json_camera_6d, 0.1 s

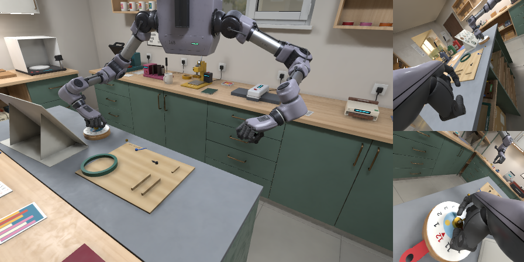R -539 -12 1168, -3 89 45, 98 11 -16, 17, tips 16 24 108, 23 69 110, 5 44 74, -11 40 66, -27 37 59. L 194 43 867, -36 85 40, 93 27 25, 10, tips 15 -29 108, 22 -64 109, 5 -44 74, -11 -40 66, -27 -38 59. Base. Camera 1453, 2 -89 -46
{"right": {"position": [-0.539, -0.012, 1.168], "rotation": [0.198, -0.435, 0.878, 0.980, 0.115, -0.164], "gripper": 0.017, "thumb": [0.016, 0.024, 0.108], "index": [0.023, 0.069, 0.110], "middle": [0.005, 0.044, 0.074], "ring": [-0.011, 0.040, 0.066], "little": [-0.027, 0.037, 0.059]}, "left": {"position": [0.194, 0.043, 0.867], "rotation": [-0.102, -0.457, 0.884, 0.929, 0.274, 0.249], "gripper": 0.010, "thumb": [0.015, -0.029, 0.108], "index": [0.022, -0.064, 0.109], "middle": [0.005, -0.044, 0.074], "ring": [-0.011, -0.040, 0.066], "little": [-0.027, -0.038, 0.059]}, "base": [0.000, 0.000, 0.000]}

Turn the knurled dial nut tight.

{"right": {"position": [-0.536, -0.013, 1.168], "rotation": [-0.175, -0.451, 0.875, 0.984, -0.061, 0.165], "gripper": 0.017, "thumb": [0.016, 0.024, 0.108], "index": [0.023, 0.069, 0.109], "middle": [0.005, 0.044, 0.074], "ring": [-0.011, 0.040, 0.066], "little": [-0.027, 0.038, 0.059]}, "left": {"position": [0.195, 0.043, 0.867], "rotation": [-0.102, -0.457, 0.884, 0.929, 0.274, 0.249], "gripper": 0.010, "thumb": [0.015, -0.029, 0.108], "index": [0.022, -0.063, 0.109], "middle": [0.005, -0.044, 0.074], "ring": [-0.011, -0.039, 0.066], "little": [-0.027, -0.038, 0.059]}, "base": [0.000, 0.000, 0.000]}
